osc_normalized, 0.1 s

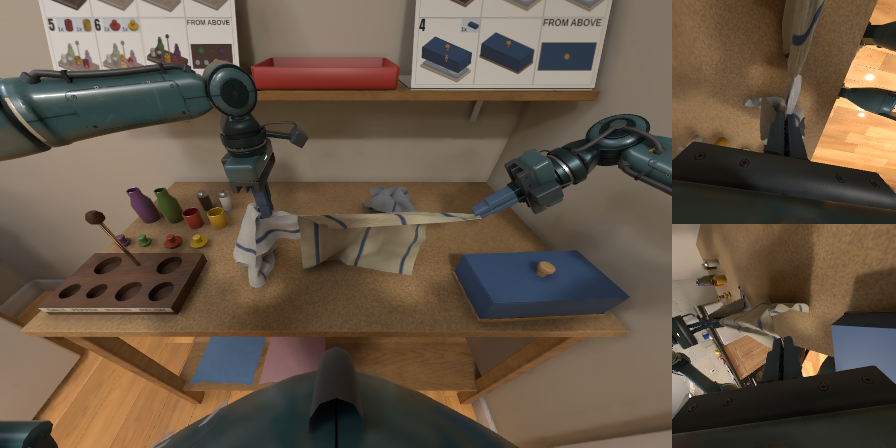R 471 -290 231, 0 73 -69, 0 -69 -73, 3. L 472 140 237, 1 -4 -100, -100 1 -1, 3. Base. Head 0 41. Camera 113 0 511, 75 0 -66, 0 -100 0

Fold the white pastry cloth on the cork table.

[0.001, -0.031, -0.002, 0.000, 0.000, 0.000, 0.96, 0.000, 0.000, 0.000, 0.000, 0.000, 0.000, 1.00, 0.000, 0.000, 0.000, 0.000, 0.000]
